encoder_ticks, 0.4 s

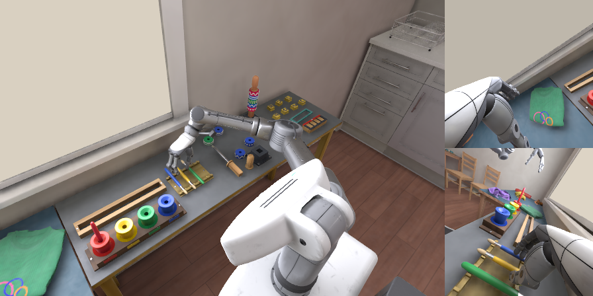R joints 55 55 -46 85 114 -73 -50, 650 -221 54, -14 15 -98, 10 98 14, 35, tips 14 25 135, 26 76 135, 7 76 135, -11 44 71. L joints 39 85 -3 124 81 -93 45, 548 422 338, 0 0 -100, -100 0 0, 104, tips 9 10 133, 25 -112 135, 7 -113 135, -11 -113 131. Torso joints 627. Base. Camera 21 223 895, 49 -53 -69, -71 -70 3
2679,2669,1519,3015,3351,1221,1477,35,14,25,135,26,76,135,7,76,135,-11,44,71,2494,3011,2011,3461,2973,991,2561,104,9,10,133,25,-112,135,7,-113,135,-11,-113,131,627,0,0,2048

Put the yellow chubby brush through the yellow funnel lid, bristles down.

2668,2658,1516,3005,3341,1228,1466,23,15,33,135,26,71,135,7,71,135,-11,44,71,2494,3011,2011,3461,2973,990,2561,104,9,10,133,25,-112,135,7,-113,135,-11,-113,131,627,0,0,2048
